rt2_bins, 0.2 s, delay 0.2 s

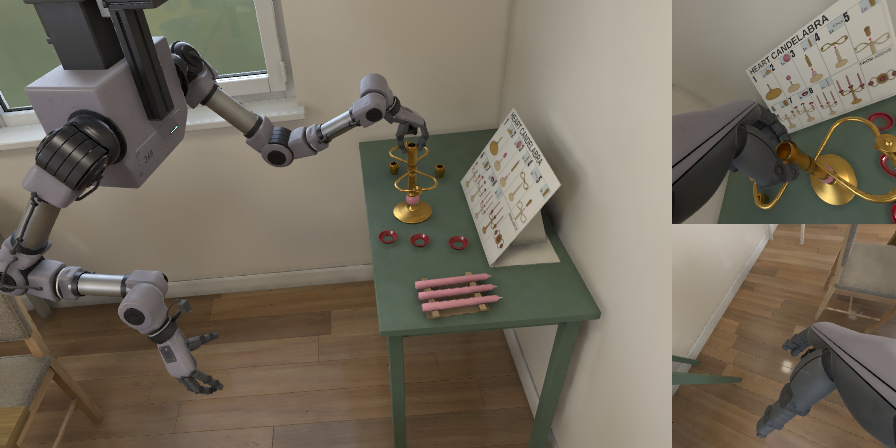R 241 -297 70, 36 55 -75, 26 -83 -49, 96, tips 15 -12 123, 26 105 124, 5 106 125, -16 106 122, -40 102 103. L 611 400 241, -1 0 -100, -85 -52 1, 30, tips 16 -24 124, 22 -69 125, 5 -68 125, -11 -40 61, -27 -38 56. Base. Camera 785 -926 1033, -25 74 -62, 97 23 -10

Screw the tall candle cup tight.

0 128 128 128 128 128 128 0 128 128 128 128 128 128 128 128 128 128 128 128 128 128 128 128 128 128 127 128 53 216 128 128 128 128 128 128 128 128 128 128 128 128 128 128 127 128 128 128
